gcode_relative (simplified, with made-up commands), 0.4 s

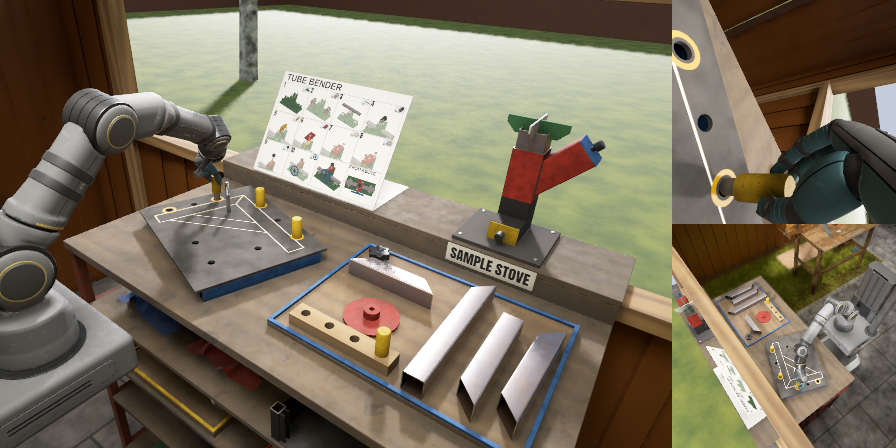R 610 179 94, 44 0 -90, 8 100 4, 18, tips 12 25 105, 18 56 105, 3 55 105. Base. Camera -132 -738 604, 72 50 -48, 59 -80 4

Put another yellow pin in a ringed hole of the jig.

G91 G1 X0.2 Y0.0 Z-2.0 A0.0 B0.0 C0.0 S2.7
